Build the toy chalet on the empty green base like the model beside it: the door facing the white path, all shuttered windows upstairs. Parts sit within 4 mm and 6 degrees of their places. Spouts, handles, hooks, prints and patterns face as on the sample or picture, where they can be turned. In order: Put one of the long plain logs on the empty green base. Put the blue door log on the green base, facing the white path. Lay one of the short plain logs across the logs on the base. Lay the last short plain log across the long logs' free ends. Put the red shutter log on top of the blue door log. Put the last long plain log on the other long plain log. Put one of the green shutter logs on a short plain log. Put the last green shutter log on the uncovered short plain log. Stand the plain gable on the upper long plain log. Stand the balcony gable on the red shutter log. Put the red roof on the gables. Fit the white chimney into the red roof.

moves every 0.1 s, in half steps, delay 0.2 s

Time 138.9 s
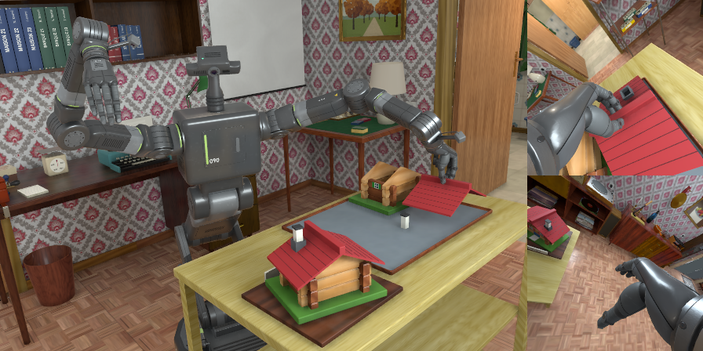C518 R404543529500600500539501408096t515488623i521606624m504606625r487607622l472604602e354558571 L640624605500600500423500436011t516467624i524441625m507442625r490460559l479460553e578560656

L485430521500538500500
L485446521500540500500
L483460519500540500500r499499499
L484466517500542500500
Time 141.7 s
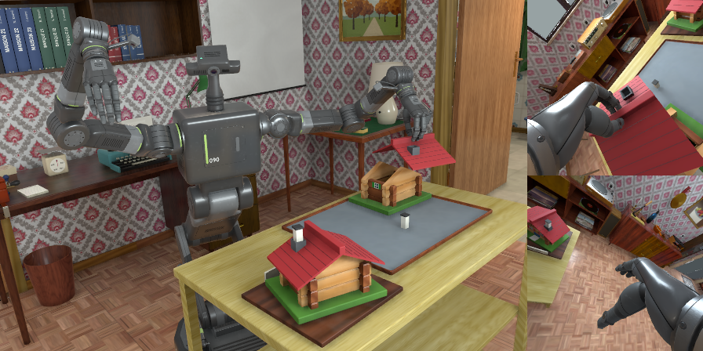C518 R404543529500600500539500408096t515488623i521606624m504606625r487607622l472604602e354558571 L619595630500600500469500595011t516467624i524441625m507441625r489458556l478459551e580592706

L482502516500540500500
L484502517500540500500
L484504517500540500500
L484504517502540500500
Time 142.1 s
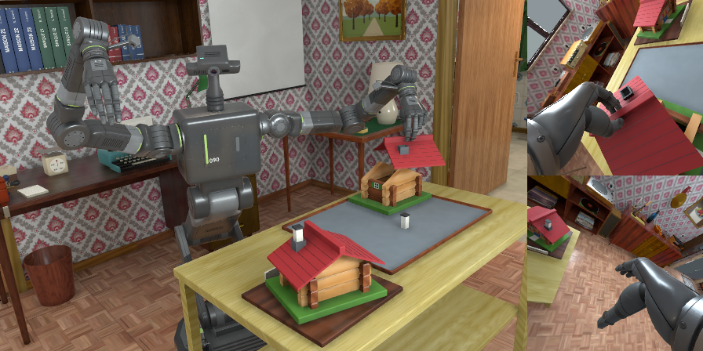C518 R404543529500600500539501408096t515488623i521606624m504606625r487607622l472604602e354558571 L616596633500600500498500600011t516467624i524441625m507442625r489458556l478459551e580593706

L484506517502540500500
L484506517500540500500
L484508517500540500500
L482508516500540500500t502483495m499510496
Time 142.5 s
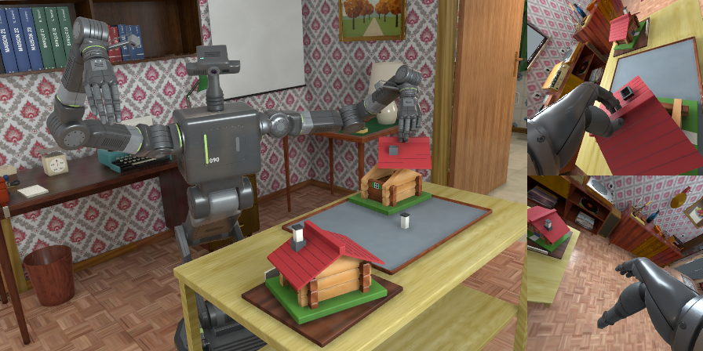C518 R404543529500600500539500408096t515488623i521606624m504606625r487607622l472604602e354558571 L614597637500600500523500597011t516467624i524441625m507441625r489458556l478459551e580592705

L482510518500540500500
L483514519500540500500
L484518517500538500500
L484522515502538500500
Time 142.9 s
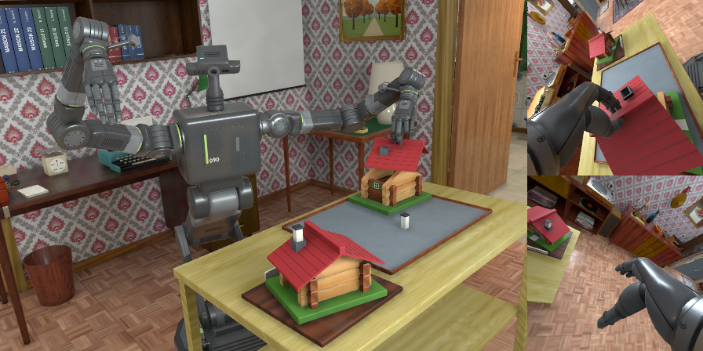C518 R404543529500600500539500408096t515488623i521606624m504606625r487607622l472604602e354558571 L611600640500600500550500587011t516467624i524441625m507442626r489458556l478459551e580591705

L484526515502536500500
L487528513500530500500
L490530510500522500500
L493528505500512500500
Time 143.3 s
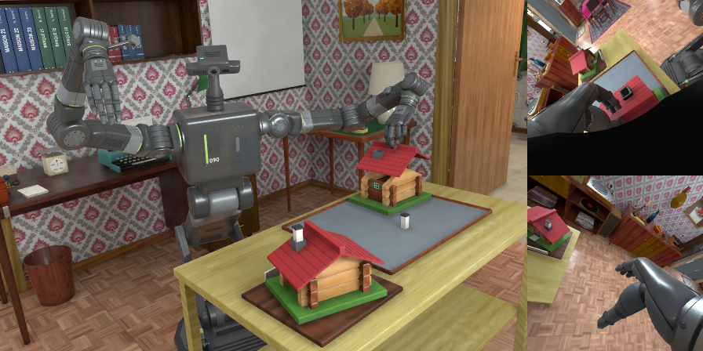C518 R404543529500600500539500408096t515488623i521606624m504606625r487607622l472604602e354558571 L608604644500600500572500569011t516467624i524441625m507442626r489458556l478459551e580591705

L496516501
L498504502
L498496502500500500500
L498496500
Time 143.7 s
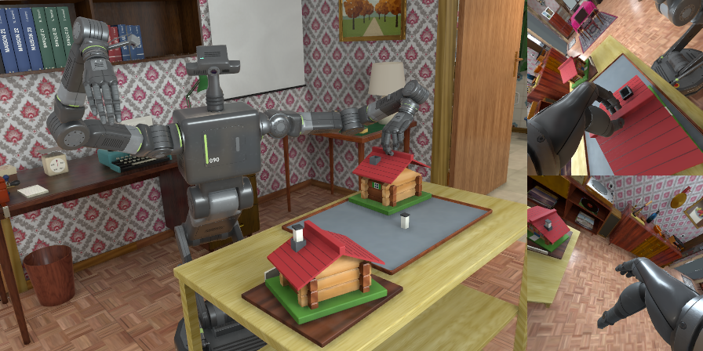C518 R404543529500600500539500408096t515488623i521606624m504606625r487607622l472604602e354558571 L606611645500600500581500559011t516467624i524441625m507442626r489458556l478459551e580595705

hold
hold
hold
hold
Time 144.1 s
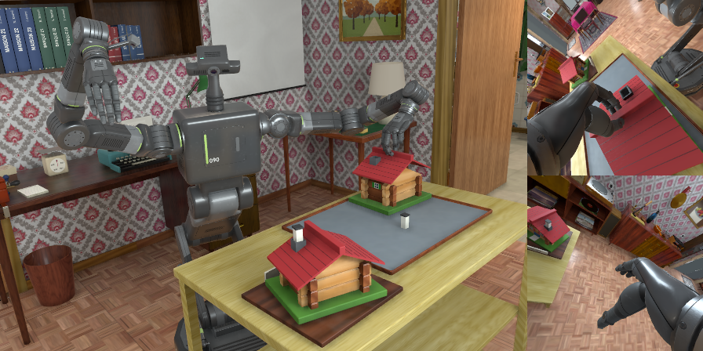C518 R404543529500600500539500408096t515488623i521606624m504606625r487607622l472604602e354558571 L606611645500600500581500559011t516467624i524441625m507442626r489458556l478459551e580594705

hold
L496496499
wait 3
L498498500500502500500
L497502497498506500500
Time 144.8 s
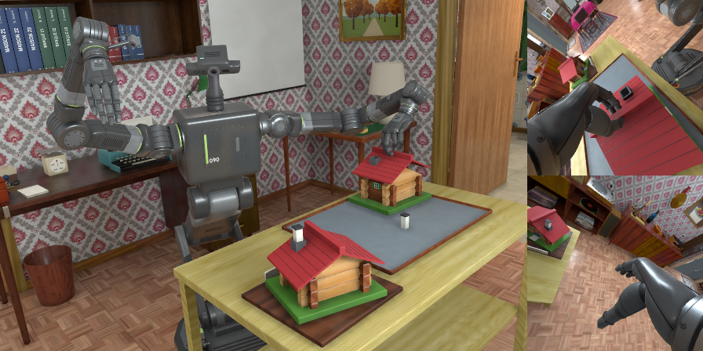C518 R404543529500600500539500408096t515488623i521606624m504606625r487607622l472604602e354558571 L606611645500600500581500559011t516467624i524441625m507442626r489458556l478459551e580595705

L497506497497508497500
L496508499
L496508499498504500500t500483494i498507498m499510495
L498508500e500500502
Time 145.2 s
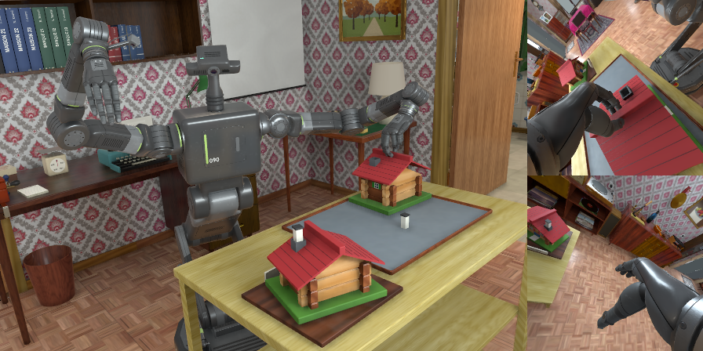C518 R404543529500600500539500408096t515488623i521606624m504606625r487607622l472604602e354558571 L606613645501600498583500556011t516467624i524441625m507442626r489458556l478459551e580595705

L498510500e499500504
L498508500
L498508500
L498508500
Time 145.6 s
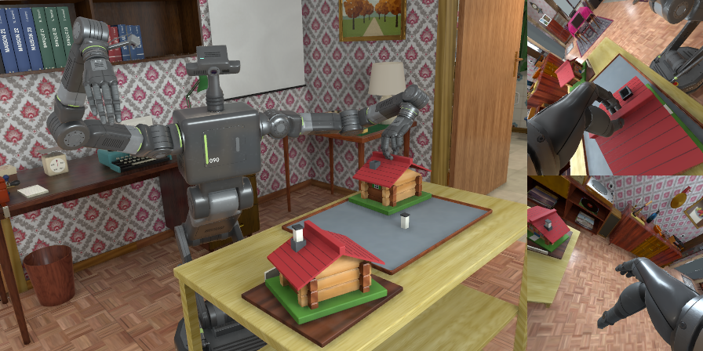C518 R404544529500600500539501408096t515488623i521606624m504606625r487607622l472604602e354558571 L606615645500600498584501555011t516467624i523441625m507442625r489458556l478459551e579596706

L498510500
L498508500
L498506502
L498504502
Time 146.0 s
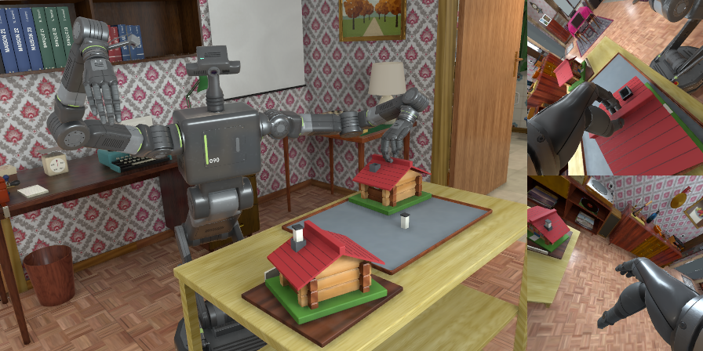C518 R404543529500600500539500408096t515488623i521606624m504606625r487607622l472604602e355558571 L606618645500600498584501555011t516467624i523441625m507442625r489458556l478459551e579597706

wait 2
Lt500491497i500504498m499506497
Lt500499500i500501500m500501500
Lt500501500i500499500m500499500
Lt500501500i500498500m500498500
Lt500501500i500497500m500498500
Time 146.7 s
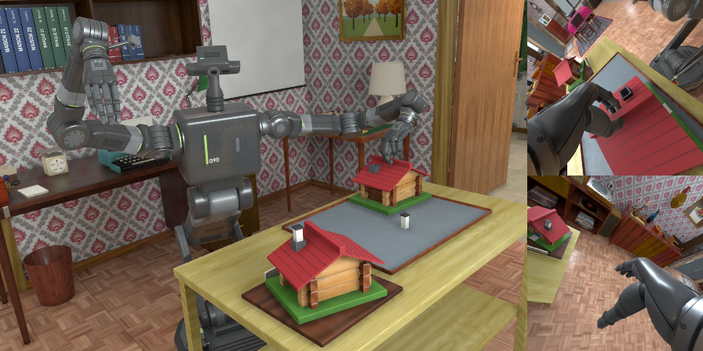C518 R404543529500600500539500408096t515488623i521606624m504606625r487607622l472604602e355558571 L606619645501600498584501555013t516469625i523440625m507441626r489458556l478459551e579599706

Lt500502500i500497500m500497500
Lt500507500i500493500m500491500r500502502l500501501
L498494500t499508500i500491500m500489500r500502506l501502505
L498484500i500493500m500492500r500500505l500501504
L498472498500498500500r500500503l500501503
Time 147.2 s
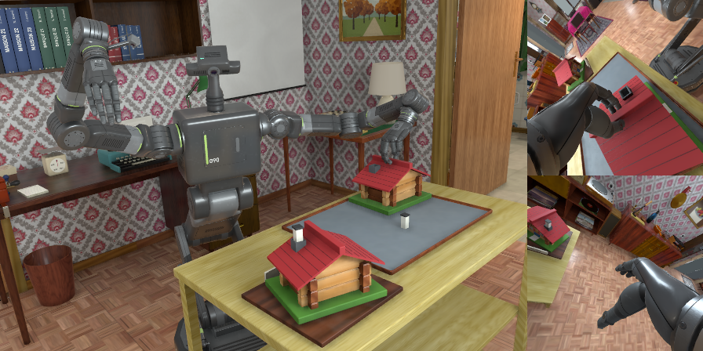C518 R404543529500600500539500408096t515488623i521606624m504606625r487607622l472604602e355558571 L606619645501600498584501555021t516472625i523436625m507436626r490458557l478459551e579599706

L498460489500492500500r500500502l500500502
L497454479500484500500r500500502
L495462466500474500500r500500502l501500502
L495474458500466500500r500500502
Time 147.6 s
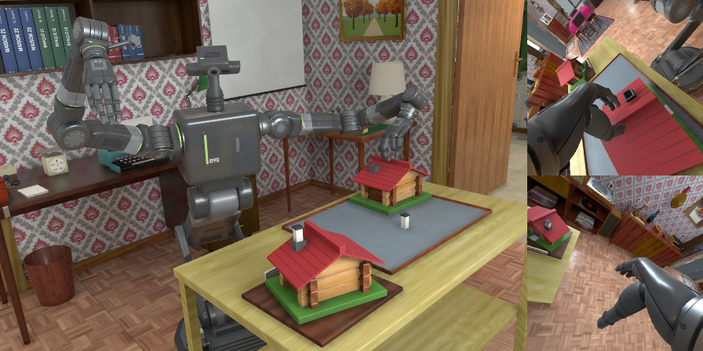C518 R404543529500600500539500408096t515488623i521606624m504606625r487607622l472604602e355558571 L606614644500600498582501557034t515478625i524429625m507429626r490459562l478461556e579596706

L496484454500462500500r500500502l501500502
L496488452500462500500
L496494452500462500500r500500501l500500502
L496496452500460500500r500501501
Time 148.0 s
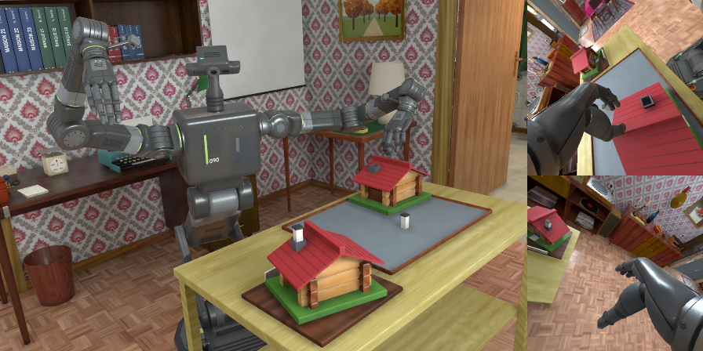C518 R404543529500600500539500408096t515488623i521606624m504606625r487607622l472604602e355558571 L605608636501600498568501573034t515478625i524429625m507429626r490459564l479461558e580592705

L494496452500460500500
L494496452500462500500
L496498454500462500500
L496498454498462500500
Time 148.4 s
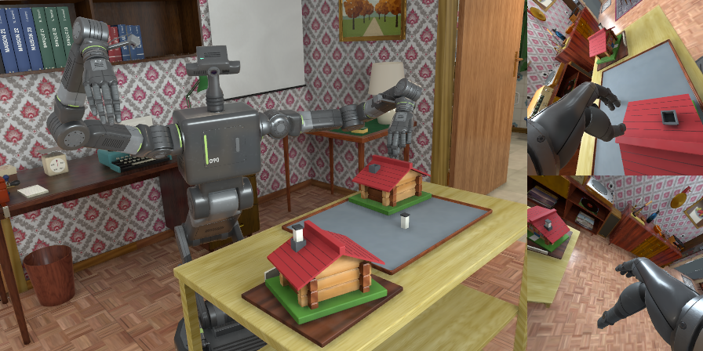C518 R404543529500600500539500408096t515488623i521606624m504606625r487607622l472604602e355558571 L604607626501600500544500590035t515478625i524429625m507429626r490460566l478461560e580590705

L496498452498462500500
L494498452500460500500
L494500452500460500500
L496504452500462500500
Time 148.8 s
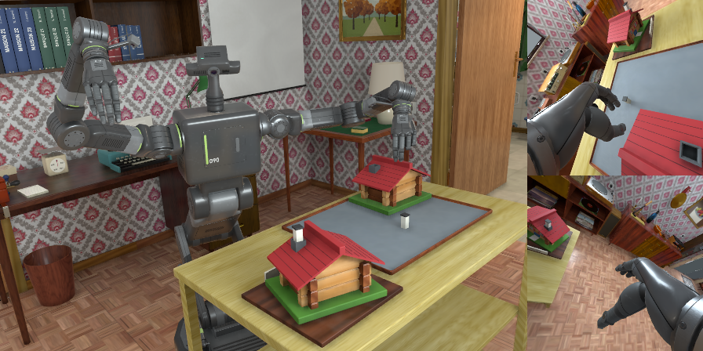C518 R404543529500600500539500408096t515488623i521606624m504606625r487607622l472604602e355558571 L604607617501600500522500598035t515478625i524429625m507428626r490460566l478461560e580586704

L496508452498462500500
L496514454498462500500
L496522454498460500500
L496528452500460500500e501452469
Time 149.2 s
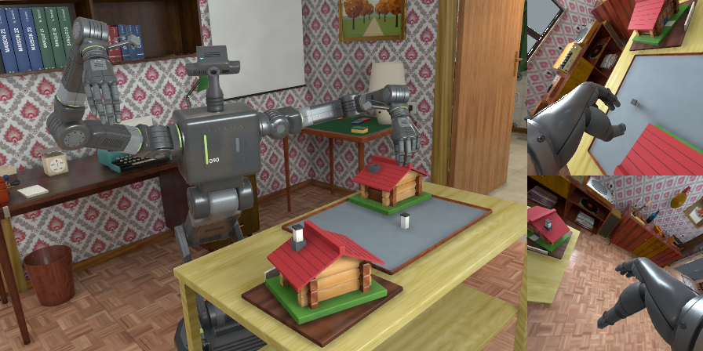C518 R404543529500600500539500408096t515488623i521606624m504606625r487607622l472604602e355558571 L603609606501600500490500600035t515478625i524429625m507428626r490460566l478461560e581577702

L494538452500462500500e501452459
L494550452498462500500
L496568456498462502500
L497580458498464502500
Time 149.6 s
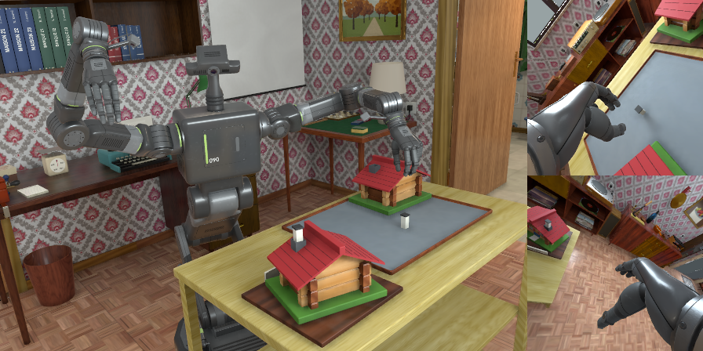C518 R404543529500600500539500408096t515488623i521606624m504606625r487607622l472604602e354558571 L603615596501600501463499593035t515478625i524429625m507428626r490460566l478461560e581566695

L499582469500472500500
L498574481500482500500
L500556492
L500536498498496500500
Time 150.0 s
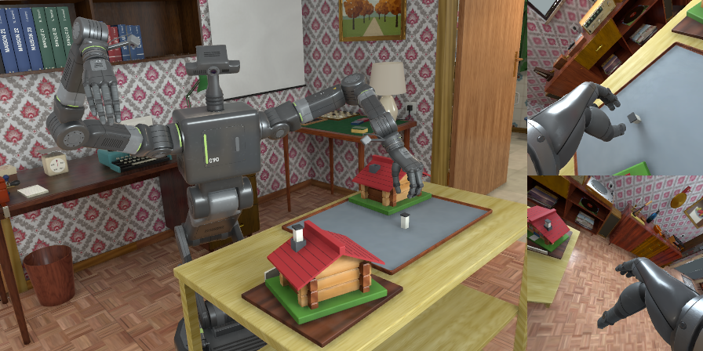C518 R404544529500600500539501408096t515488623i521606624m504606625r487607622l472604602e354558571 L602631587500600501442499581035t515478625i524429625m507428626r490460566l478461560e581559682

L500516502
hold
hold
hold
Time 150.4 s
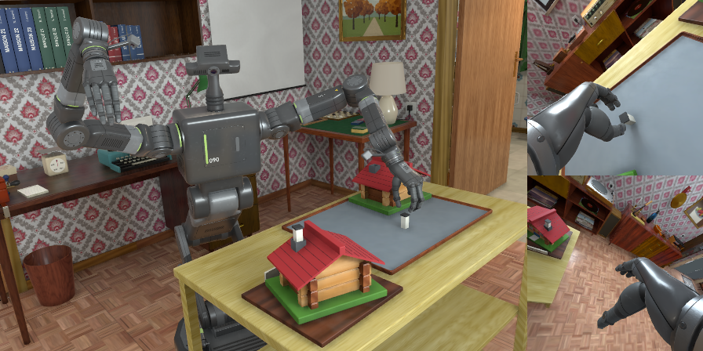C518 R404544529500600500539501408096t515488623i521606624m504606625r487607622l472604602e354558571 L602640586500600500439500579035t515478625i524429625m507428626r490460566l478461560e581560678

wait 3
L500498502
hold
hold
L500512502500502500500
L500526502
L500536502
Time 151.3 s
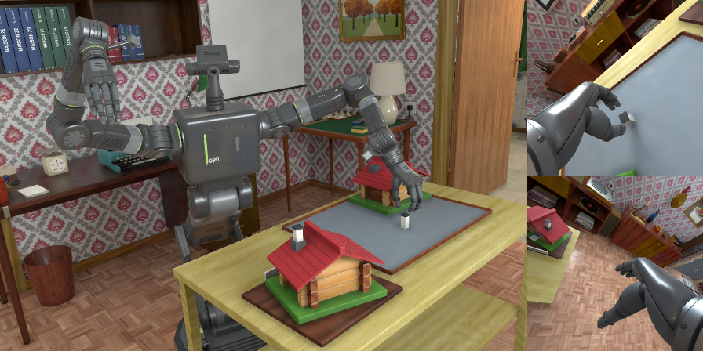C518 R404544529500600500539501408096t515488623i521606624m504606625r487607622l472604602e354558571 L602640586500600500439500579035t515478625i524429625m507428626r490460566l478461560e581560678

L500538502
L500530502
L500516502
L498506502
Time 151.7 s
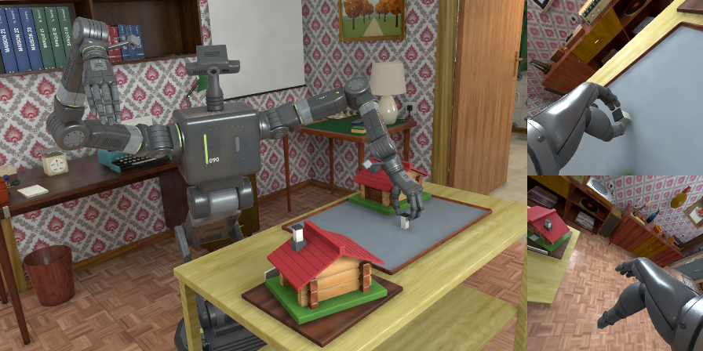C518 R404544528500600500539501408096t515488623i521606624m504606625r487607622l472604602e354558571 L602648586500600500439500579035t515478625i524429625m507428626r490460566l478461560e582562676

hold
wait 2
Lt500494500i500505500m499506500
hold
Lt500494500i500505500m500506500
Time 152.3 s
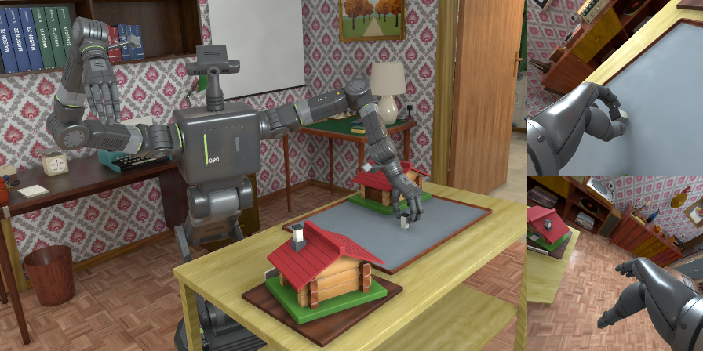C518 R404544529500600500539501408096t515488623i521606624m504606625r487607622l472604602e354558571 L602650586500600500439500579035t515478625i524429625m507428626r490460566l478461560e582563675

Lt500495500i500505500m500506500
Lt500495500i500505500m500506500
Lt500495500i500505500m500506500
Lt500495500i500505500m500506500
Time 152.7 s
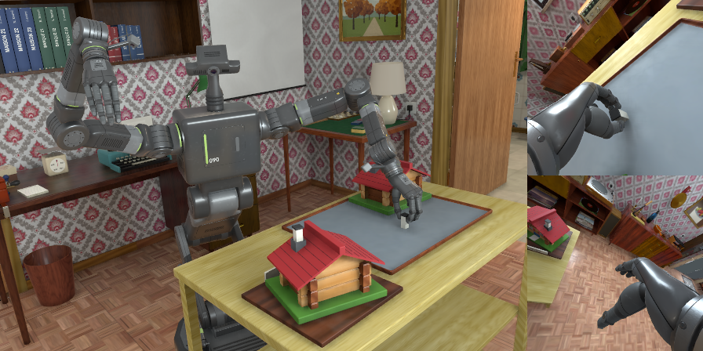C518 R404544529500600500539501408096t515488623i521606624m504606625r487607622l472604602e354558571 L602650586500600500439500579021t515471625i524435625m506436626r490460566l478461560e582563675

L500498500t500497499i500501500m500502499
Lt500492498i499502499m500503498r500500499l501500499
Lt501487496i499504498m500505497r500500497l501500497
L500490502t501487496i499505498m500506497
L500478502t501487496i499506498m499507497r500500497l501500497
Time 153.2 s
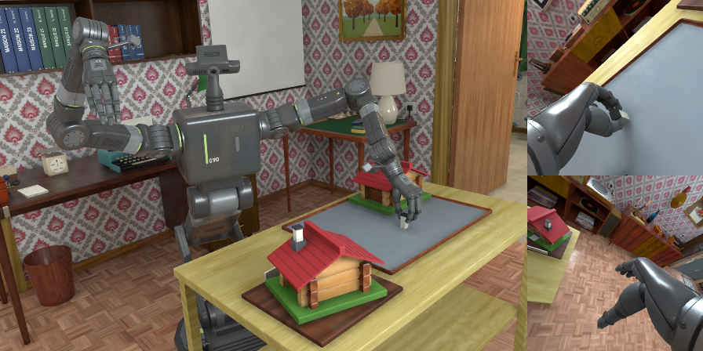C518 R404544529500600500539501408096t515488623i521606624m504606625r487607622l472604602e354558571 L602650586500600500439500579015t515469625i524439626m506440626r490460566l479461560e582563675

L499458504m499508497r500500497
L499438504l500500498
L496418509r500500497l500500498
L494404517
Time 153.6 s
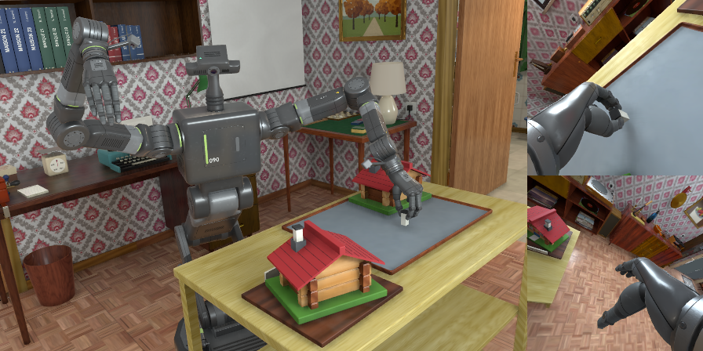C518 R404544528500600501539501408096t515488623i521606624m504606625r487607622l472604602e354558571 L602647586500600500439500579013t515468625i523439625m506440626r490460562l479461556e582562677

L493398529500502500500m500507497r500499497l500499498
L491398541
L490402555
L487414567r500499498l500499498
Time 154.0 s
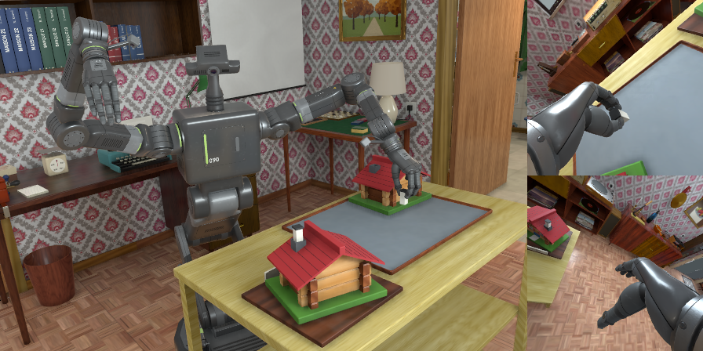C518 R404544528500600501539501408096t515488623i521606624m504606625r487607622l472604602e354558571 L601627590500600500440500580013t515468625i523439625m506440626r490460559l479460554e580559686

L484432578e504598573
L484452589502502500500
L482470596r500498499e504702519
L479486602502502500500e489694495
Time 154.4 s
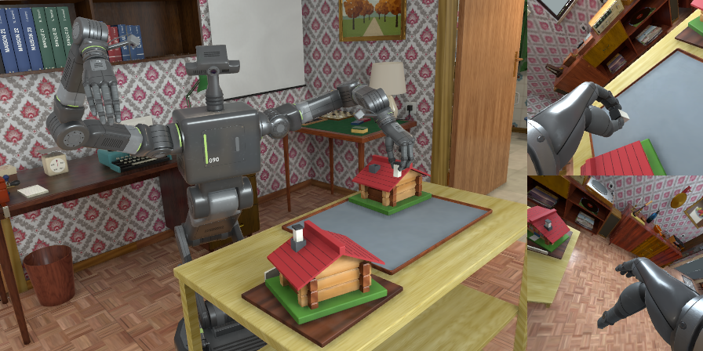C518 R404544529500600501539501408096t515488623i521606624m504606625r487607622l472604602e354558571 L599609603500600499440501580013t515468625i523439625m506440626r490459556l478459551e580569701

L480500608502502500500e472656496
L479508610e464606516
L481506604e461566536
L483512593e463540545
